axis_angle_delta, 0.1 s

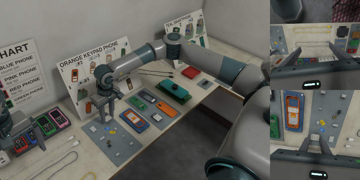R 628 26 835, 0 0 -100, 12 99 0, 39. L 576 430 1026, 0 0 -100, 0 100 0, 128. Base. Camera 134 476 1616, 44 -59 -67, -78 -63 4

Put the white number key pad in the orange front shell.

right position: -4.0 -2.5 1.5; gripper: 3.7
left position: 0.0 0.0 0.0; rotation: 0.95 0.31 0.04 0.1
base: 0.0 0.0 0.0
